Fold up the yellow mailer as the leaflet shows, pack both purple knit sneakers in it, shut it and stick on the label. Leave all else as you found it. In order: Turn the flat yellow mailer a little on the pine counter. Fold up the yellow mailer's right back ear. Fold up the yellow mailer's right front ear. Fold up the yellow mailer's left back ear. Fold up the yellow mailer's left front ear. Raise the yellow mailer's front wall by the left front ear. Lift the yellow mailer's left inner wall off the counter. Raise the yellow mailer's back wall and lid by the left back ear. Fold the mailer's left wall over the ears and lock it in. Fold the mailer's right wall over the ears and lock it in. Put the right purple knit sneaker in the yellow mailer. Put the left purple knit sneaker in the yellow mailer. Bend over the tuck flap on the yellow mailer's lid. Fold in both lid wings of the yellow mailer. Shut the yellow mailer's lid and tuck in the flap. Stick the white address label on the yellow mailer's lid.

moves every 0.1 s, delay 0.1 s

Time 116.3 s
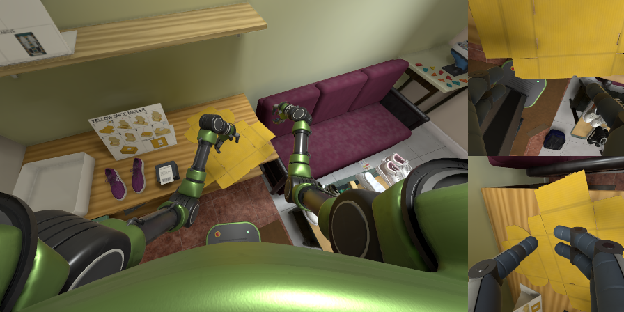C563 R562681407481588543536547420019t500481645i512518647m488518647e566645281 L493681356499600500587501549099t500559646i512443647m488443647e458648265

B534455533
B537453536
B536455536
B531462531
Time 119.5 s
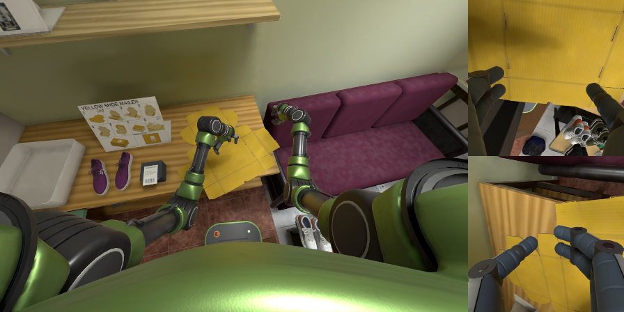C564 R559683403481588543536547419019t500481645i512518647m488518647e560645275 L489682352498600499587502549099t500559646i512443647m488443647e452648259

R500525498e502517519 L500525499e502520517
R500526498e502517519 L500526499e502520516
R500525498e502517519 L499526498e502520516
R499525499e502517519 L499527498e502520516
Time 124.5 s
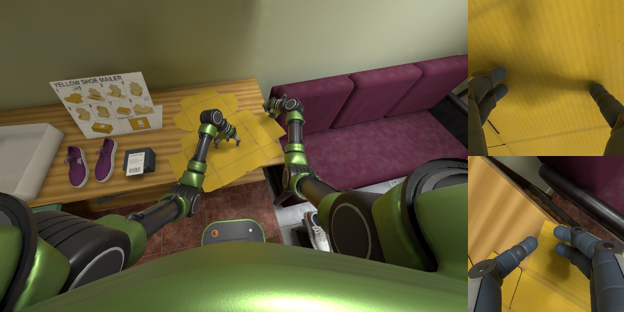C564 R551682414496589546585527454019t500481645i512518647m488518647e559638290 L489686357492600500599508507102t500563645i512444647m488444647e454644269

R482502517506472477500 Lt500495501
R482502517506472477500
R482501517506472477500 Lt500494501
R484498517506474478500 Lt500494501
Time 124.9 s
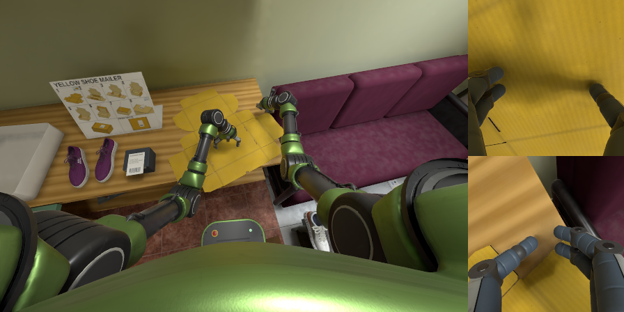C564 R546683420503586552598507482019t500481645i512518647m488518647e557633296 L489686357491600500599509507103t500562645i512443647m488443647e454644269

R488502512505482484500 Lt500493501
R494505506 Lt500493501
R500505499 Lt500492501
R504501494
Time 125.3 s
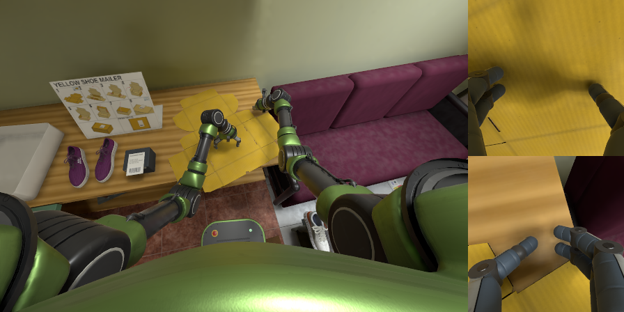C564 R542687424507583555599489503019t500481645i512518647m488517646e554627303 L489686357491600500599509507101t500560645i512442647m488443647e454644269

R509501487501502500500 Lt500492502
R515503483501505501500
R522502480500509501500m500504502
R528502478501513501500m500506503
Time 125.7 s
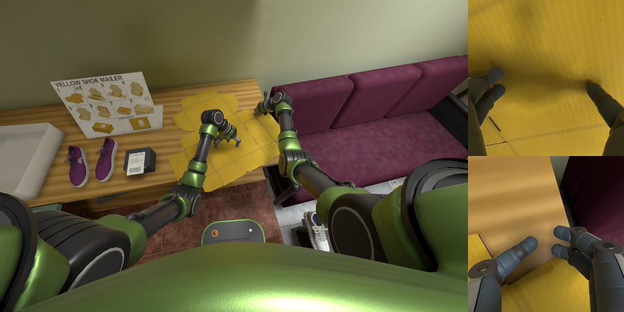C563 R546687420509582556599489500017t500481645i512518647m488512644e555630300 L490686357491600500599509507099t500559646i512442647m488443647e454644270

R531503475500516501500m500509504
R532504471500517501500m500510504
R531504469499517500500m500511504
R530505468499516500500m500512504 Lt500496500
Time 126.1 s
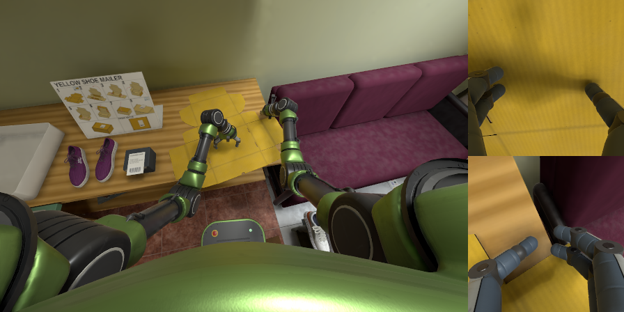C563 R557687411519582554598489481017t500481645i512518647m488513645e557639287 L489686357492600500599508506097t500557646i512442647m488443647e454644270

R527505469499516500500m500513504
R524505471500514500500m500512504 Lt500497500
R519504475500512500500m500511503 Lt500498501
R515503479500510501500
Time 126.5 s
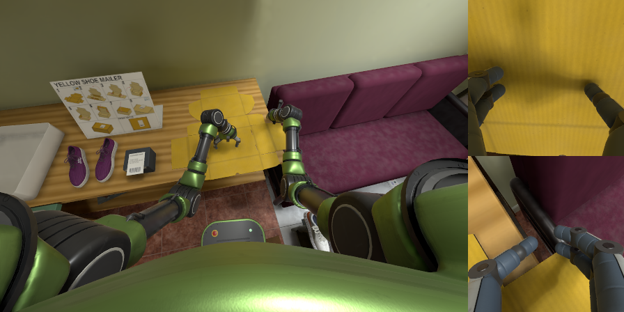C564 R564688403527582550594489467020t500481645i512518647m488519648e557643280 L489686357492600500599508506097t500556645i512442647m488443647e454644270

R509503485 Lt500499501
R505503491
Rm500507501
Rm500506501
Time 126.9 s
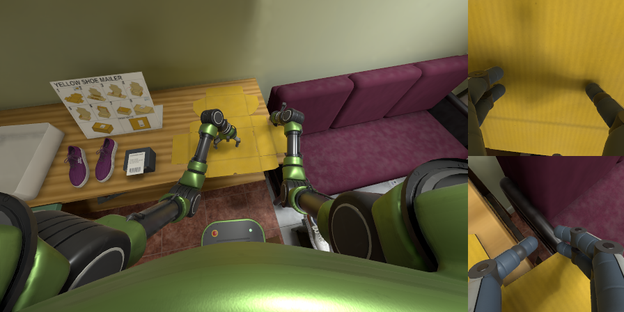C564 R567687399530582548591489461020t500481645i512518647m488520647e557646275 L489686357492600500599508506098t500558646i512442647m488443647e454644270

Lt500498500
R501502498499502502500m500506501 L499505499t500499500
R500497505499508510500m500505501 L500505505500497497500
R497490512499514521500 L500504510500494493500
R490485515499521531500 L500505511
R483482514499524536500m500499500 L500504506500496497500
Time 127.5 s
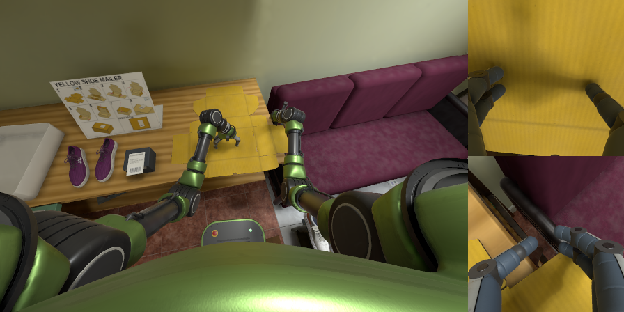C564 R566686401523586545588502452022t500481645i512518647m488524648e559644279 L489687359497600499600503510098t500557646i512442647m488443647e453644271

R480485509499524538500m500495499 L500506501t500500501
R480489507499524537500 L499510498
R482494507499523536500m500496499 L499513498501500501500t500501500
R485498509499521533500 L499515498
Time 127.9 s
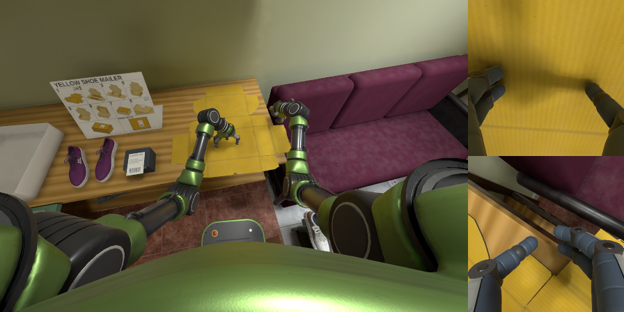C563 R559681405495591541562534430021t500481645i512518647m488520647e560643281 L490687360500600500599500511098t500557646i512442646m488443646e453644271

R490500507499515523500 L499516498
Lt500502500
hold
Li500501501
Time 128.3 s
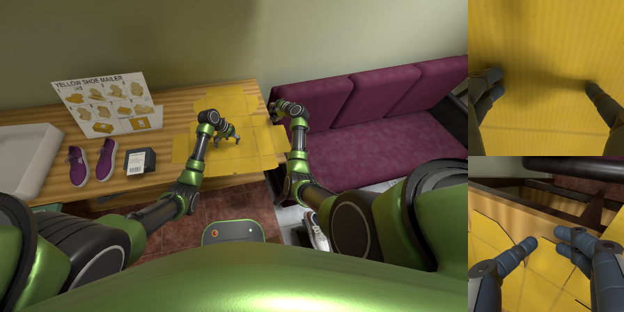C563 R556681408479588542539547421020t500481645i512518647m488519647e560643282 L490688361499600501599501511098t500557645i512442646m488442646e453644272

Lt500503501
R499503500 Lm500500501
R499510501
R499518501501500500500
R498519500 Lt500504500m500500501
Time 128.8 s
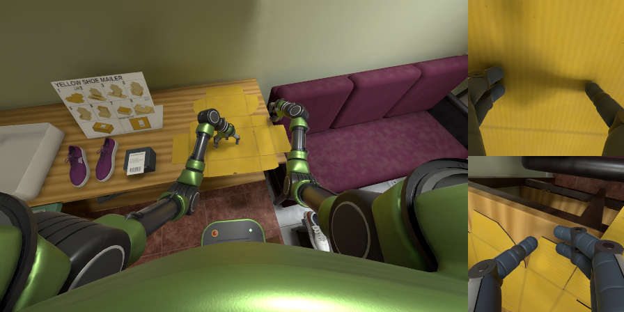C563 R556682409479588542539547421020t500481645i512518647m488519647e560643282 L490688361500600501599500511098t500557646i512442646m488443646e453644272

R497515499
R494508499
R492504499 Lm500500501
R490503499 Lt500505499
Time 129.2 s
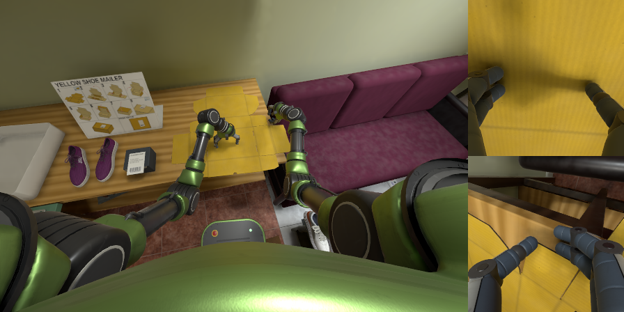C563 R555686409479588543539547421019t500481645i512518647m488517647e560643282 L490688361500600501599500511098t500557646i512442646m488443646e453644272

R489502499m500501500
R491500499
R494497499
R494487498 Lt500505500
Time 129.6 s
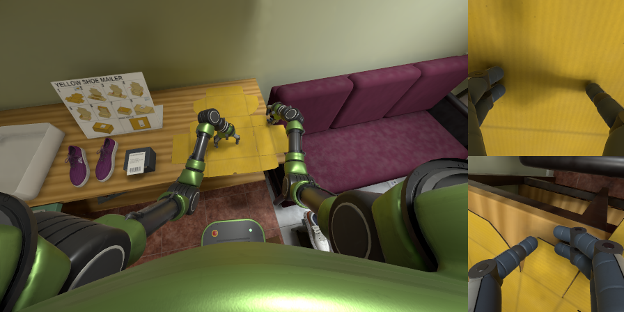C563 R552686409480588543539547421019t500481645i512517646m488518646e559643282 L489688361499600500599501511098t500558645i512442647m488443646e453644272

R492476498 Lt500506500i500501501
R487468497
R483467497499499501500
R483474497499498501500 Lt500506499
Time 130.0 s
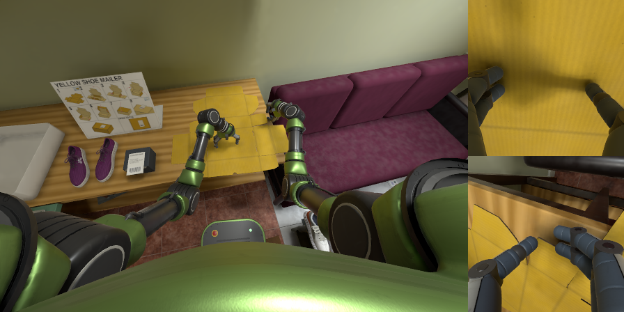C563 R551678408480588543540548421019t500481645i512517647m488518646e558643281 L489688361499600501599501512099t500558646i512442647m488442647e452644272

R488484498499494501500m500501501 Lt500506499
R502500501499483501500 Lt500506499m500500501
R515513503499472501500
R520525504499466501500m500503501
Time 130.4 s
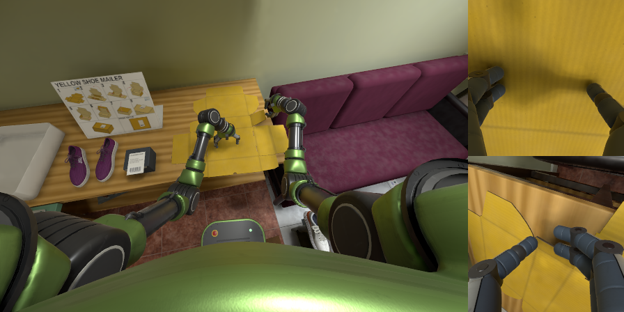C563 R549673408475588540548547426019t500481645i512517647m488517646e561641286 L490688361499600501599501512099t500559645i512443647m488443647e453643272

R517531503500465501500m500501500
R509532499501467500500
R502524493502470499500m500499500 Lt500504500
R496513491503476499500
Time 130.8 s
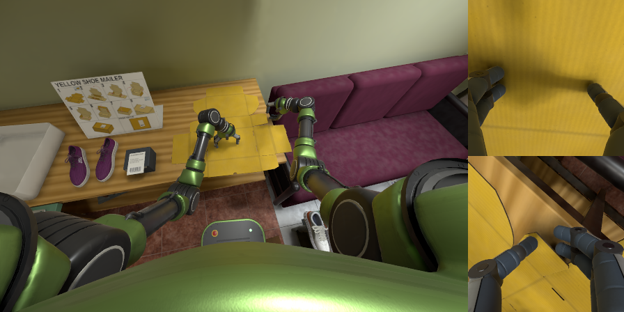C563 R554684408461588527573547451020t500481645i512517647m488518647e568630299 L489688361498600500599502512100t500560645i512443647m488443647e453643272

R491504492501485499500 Li500500499
R488500495500493500500 L499516498
R486497497499497500500 Lt500503500
R487492497500499502500 Lm500499501
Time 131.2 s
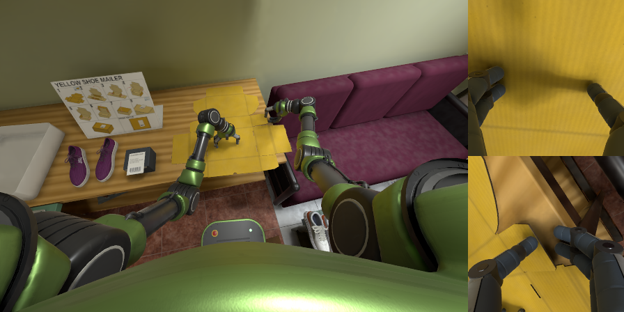C563 R551686406458588520581547465019t500481645i512517647m488517647e569627303 L489688361499600500599501512100t500559645i512443646m488443647e453643272

R489484497501499504500
R491476496502500506500
R490469496504500510500 Lt500503500
R486468496505500513500
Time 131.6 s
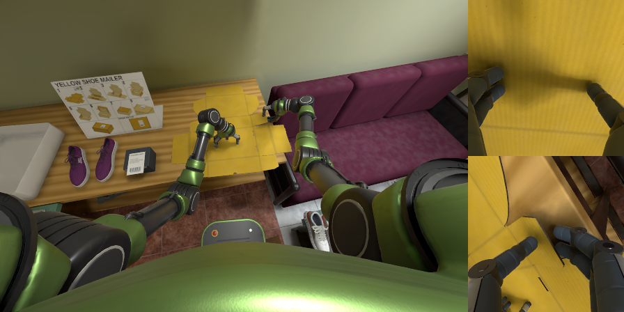C563 R547681405453586521579551466019t500481645i512517647m488518647e568629300 L490688361499600500599501512099t500559645i512443646m488442647e453643272

R480471495506500515500
R473476494505500514500
R467482494504500509500m500499499 Lt500503500
R461488495
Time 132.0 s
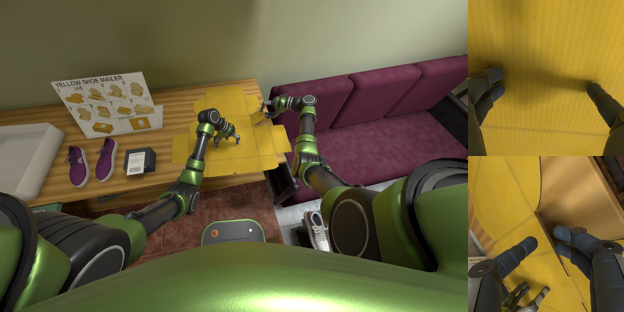C563 R540670404440576526570565470020t500481645i512517647m488519647e566633296 L489688361499600500599501512099t500559646i512443646m488442647e453643272

R455492497
R450497498
R448505497
R450515495
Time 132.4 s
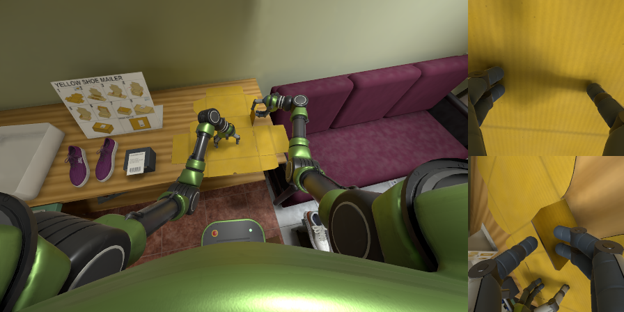C563 R525667403439574527569567471020t500481645i512517647m488518646e559636294 L490688361499600500599501512099t500559646i512443646m488442647e453643272

R454526494
R461534494 Lt500502500m500500501
R470540495m500499500
R480536496
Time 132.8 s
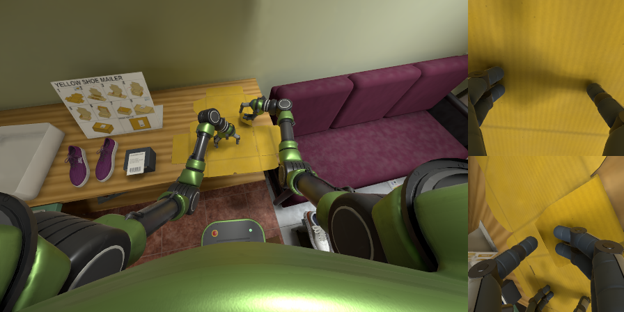C563 R510676402439574527569567471019t500481645i512517647m488518646e554637292 L490688361499600500599501512099t500559646i512443646m488442647e453643272

R490523497
Lm500500501
R499504498 Lm500500501
Lm500500501
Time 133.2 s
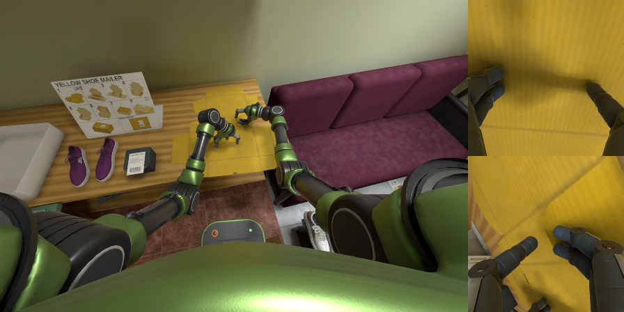C563 R507683401439574527568567471017t500481645i512516646m488515645e553637293 L490688361499600500599501512099t500559645i512443646m488442647e453643272

Rm500504502 Lm500501500
R502493500i500502501m500505502
R511473501499501501500i500503501m500506503
R522456503 Li500499501
R534451504i500501500m500503501
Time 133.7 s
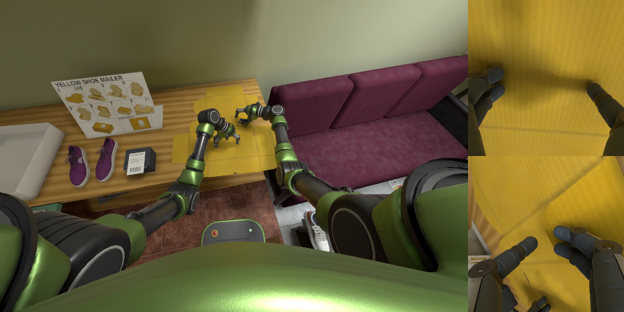C563 R508678401439574527568567470020t500481645i512518647m488518647e555638291 L490688361499600500599501512100t500559645i512443646m488442646e453643272

R544459505i500500499m500500499 Lt500501500m500500501
R553469506i500499500m500499499
R555481506m500498499 Lm500500501
R552492505
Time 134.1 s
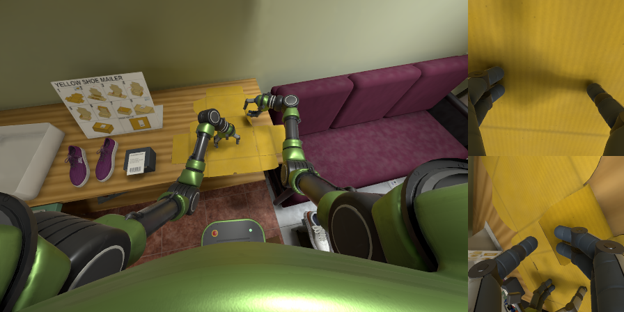C563 R524664403438574527568567470020t500481645i512518647m488519647e561636294 L490688361499600501599501512099t500559645i512443646m488442646e453644272

R543503495499503499500 Li500499501
R533510473497509497500 Lm500501501
R525514452496516495500 Lt500501501m500501502
R521515437495520494500 Li500499501
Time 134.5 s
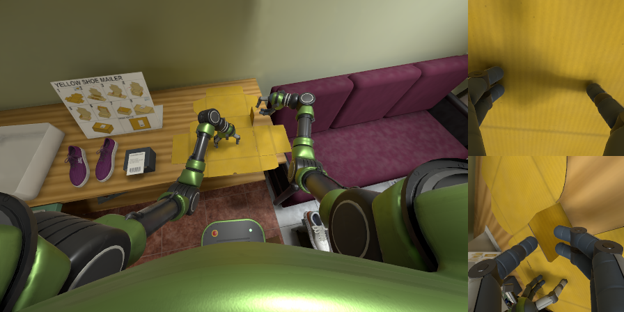C563 R538665399441576529567565465020t500481645i512518647m488518647e564640285 L490688361499600500599501512099t500558645i512442646m488442646e453644272

R521515433495521495500 Lm500502501
R522516434494521495500 Lm500502501
R522517436494521495500
R523518440495520495500 Lt500502500
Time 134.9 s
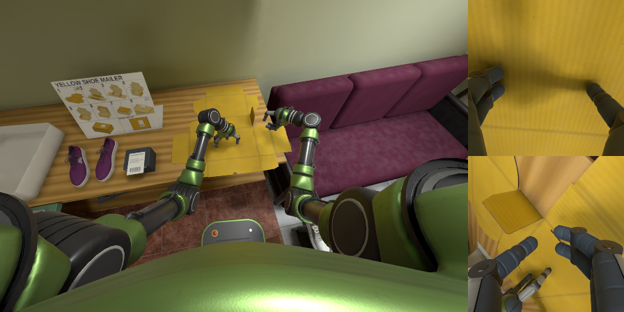C563 R545669380453580537561560448020t500481645i512518647m488518647e560650265 L490688361499600501599501512099t500558646i512443647m488442647e453643272

R523519443495519495500 Lm500502501
R525520446495517495500
R525521449495517495500
R526522450496516495500 Li500498500
